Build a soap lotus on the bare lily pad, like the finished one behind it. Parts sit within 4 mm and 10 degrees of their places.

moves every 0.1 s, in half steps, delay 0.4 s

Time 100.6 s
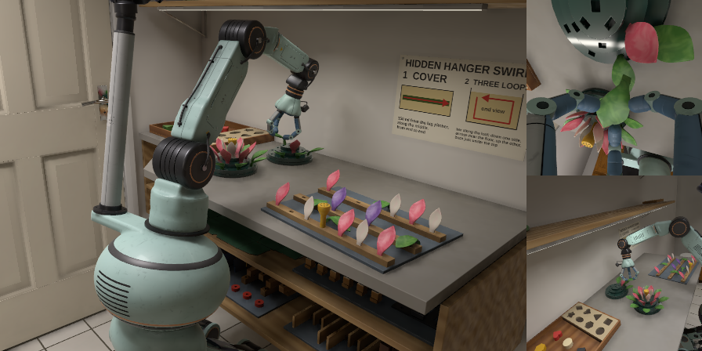C519 R513600651466594502522510403039t500472633i524514633m477514633e487517581

R497526506
R499516501501500501500
R500508500
hold
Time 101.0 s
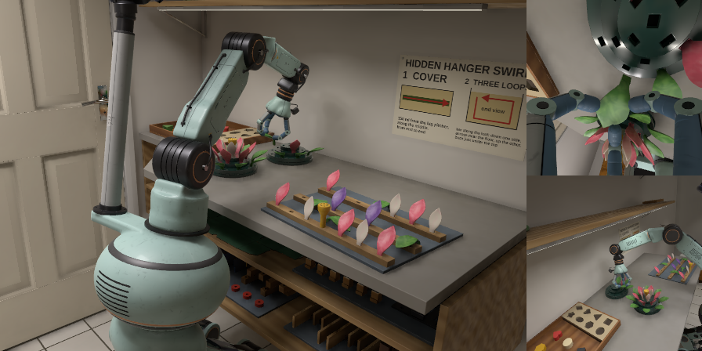C519 R505604664463593501520509402039t500472633i524514633m477514633e487524590

hold
hold
R501502499497500500500
R499506499494498503500
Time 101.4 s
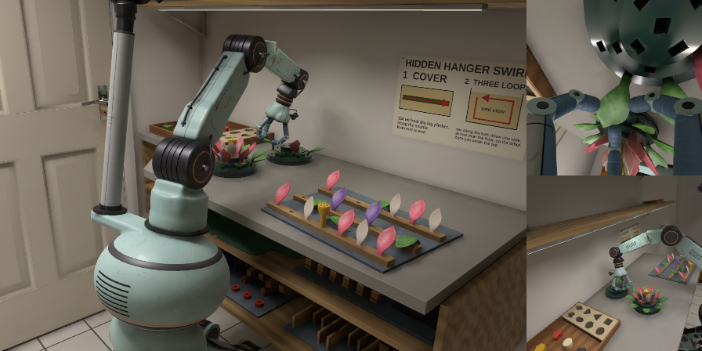C519 R505608665462592501520510402039t500472633i524514633m477514633e488526591

R499510499491498502500
R499510499
R496508498499498501500
R496508498
R497508497
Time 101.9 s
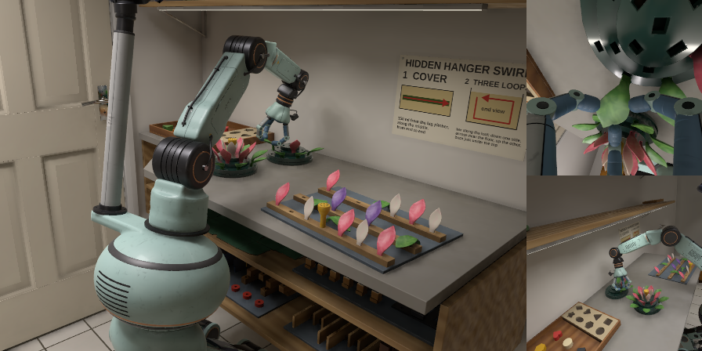C519 R505609665461592499520508402039t500472633i524514633m477514633e488527592

R499508499
R500508500
R501508501
R501510501
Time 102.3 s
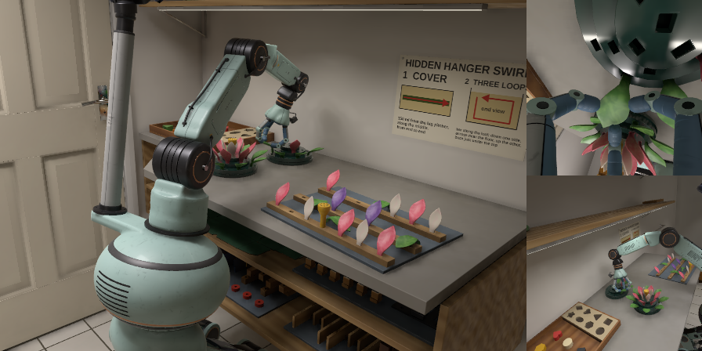C519 R504611664460592497521506402039t500472633i524514633m477514633e489528593

R500510500
R500510500
R500510500
R500510500
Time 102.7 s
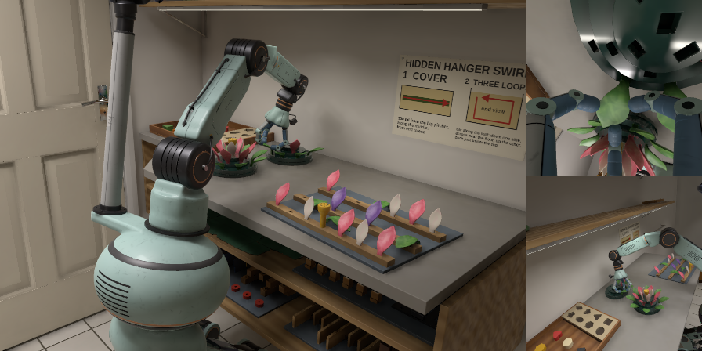C519 R504613664460592497521506402039t500472632i524514633m477514633e489529594

R500506500
R500500500i498496499m502497498
hold
hold
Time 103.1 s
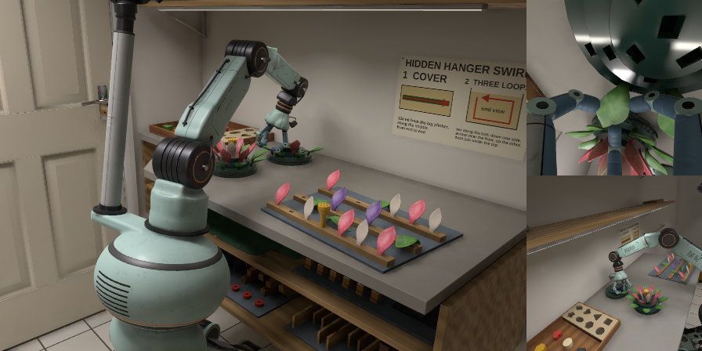C519 R504615664460592497521506402039t500472632i524514633m477514633e489529594

hold
hold
hold
Rt500503498i498497499
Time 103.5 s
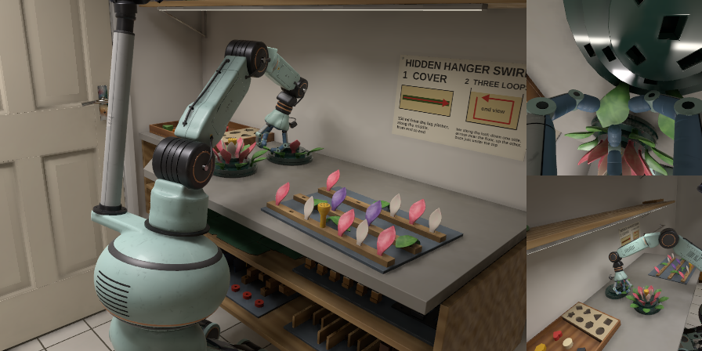C519 R504615664460592497521506402039t500472632i524514632m477514633e489529594

R500500500t500501500i499499500m500499500
Rt500499500i501501500m499501500
Rt500497500i503502500m497502500
Rt500495501i505502501m496503500
Rt500496501i504502501m496502501
Rt500498501i502501501
hold
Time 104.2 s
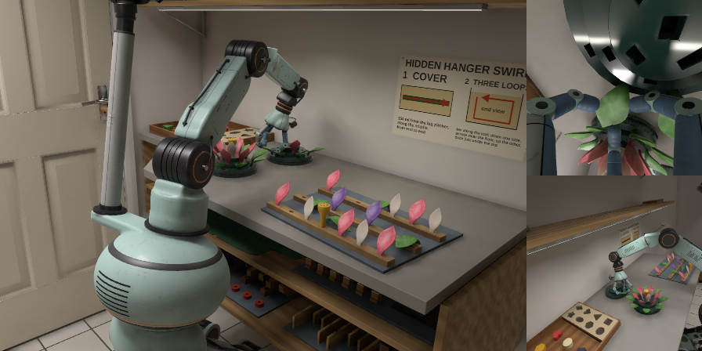C519 R504615664461592497521506402041t500471633i524515633m476514633e489529594

hold
R501500501
R501498501
R501496501
R503492500
R506484500
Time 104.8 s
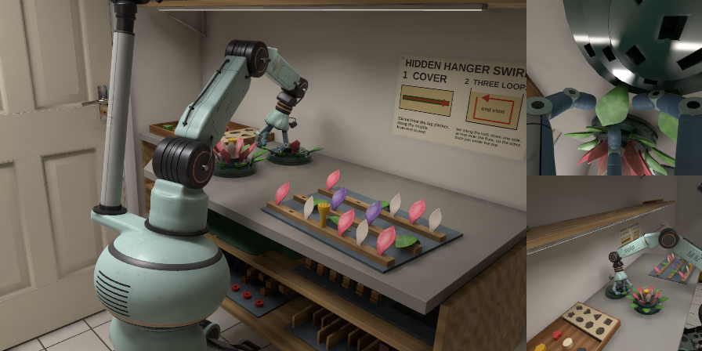C519 R504615664460592497521506402050t500467634i528517634m472517634e489529594

R510478502
R511474500
R516468499
R523452498
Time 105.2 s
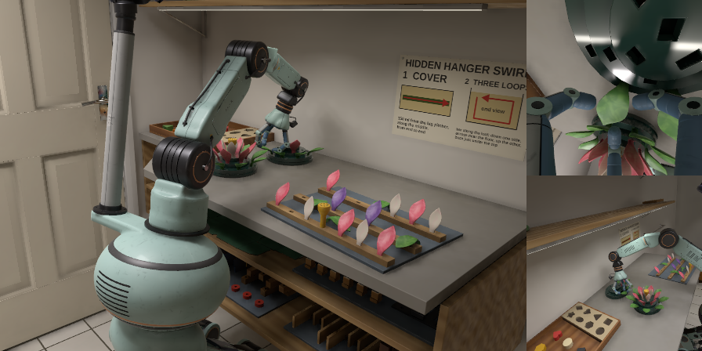C519 R505614664460592497521505402050t500467634i528517634m472517634e489529594

R533442491500498500500t500508499i494496499m506496499
R538448476501494499500t500513499i490494499m510494499
R543462458504490499500
R552474433507480499500
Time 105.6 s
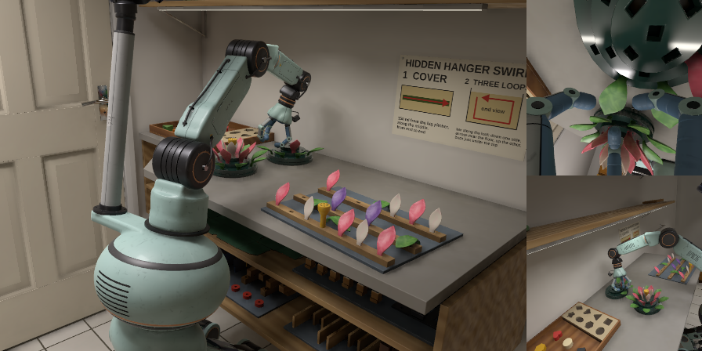C519 R507609665460592497521506402050t500467634i528517634m472517634e490529594

R560484415510470496500t500501499i499499499m502499499
R562490405514460495500t500502498i497498497m504498497
R561494403514454495500t500499500i498499499m502499499
R561498401514452495500t500501499i496498498m504498498
